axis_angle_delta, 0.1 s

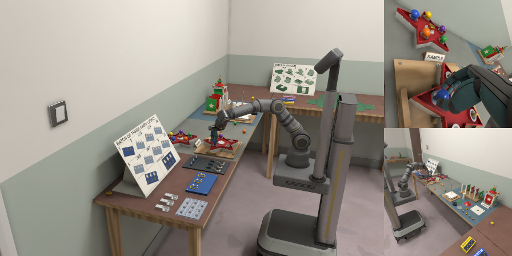R 539 164 854, -1 1 -100, 59 -80 -1, 17, tips 12 23 104, 20 53 105, 5 54 105. Base. Camera 26 1868 1640, 34 -87 -37, -93 -36 -1

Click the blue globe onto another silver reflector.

position: 0.0 0.0 -0.5; gripper: 0.2; thumb: 0.2 1.6 -0.5; index: -0.2 -0.8 -0.3; middle: 0.0 -0.7 -0.3
base: 0.0 0.0 0.0
